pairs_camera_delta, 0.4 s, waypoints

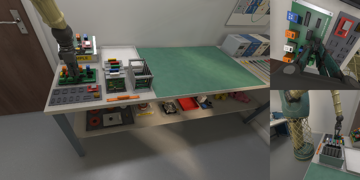R -357 -107 760, -9 70 71, 24 71 -66, 17. Base. Camera 580, 9 -70 -71

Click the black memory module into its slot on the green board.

position x=+17 y=-13 z=+39 rotation rx=+0.4 ry=+0.8 rz=+0.7 grip=-9 | base forward=+0 left=+0 turn_left=+0.0
